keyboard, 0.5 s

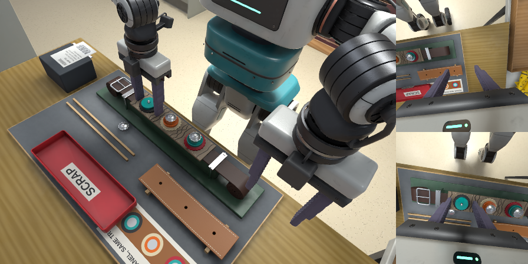R -94 515 482, 0 100 0, 74 0 -67, 65. L 156 400 173, 0 100 0, 74 0 -67, 78. Base. Camera 602, 6 79 60, 100 -7 0

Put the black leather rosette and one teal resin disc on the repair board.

R> x27
